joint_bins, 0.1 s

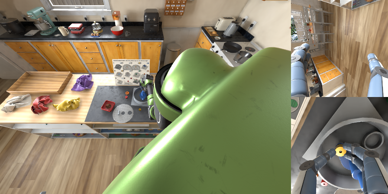R joints 46 18 74 26 -60 137, 493 -588 72, 0 0 -100, -98 17 0, 15, tips 0 -16 145, 12 16 146, -12 16 147. L joints 30 -17 140 0 -107 0, 408 407 267, 71 41 -57, -49 -28 -82, 126, tips 0 75 145, 12 -74 147, -12 -74 147. Torso joints 768. Base. Head -54 56. Camera 74 -59 922, 33 -45 -83, -81 -59 0

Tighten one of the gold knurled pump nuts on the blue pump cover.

131 134 118 144 110 91 30 128 126 129 128 130 129 128 131 129 128 128 128 128 128 128 255 128 128 128 128 128 128 128 128 128 128 128 128 128 128 128
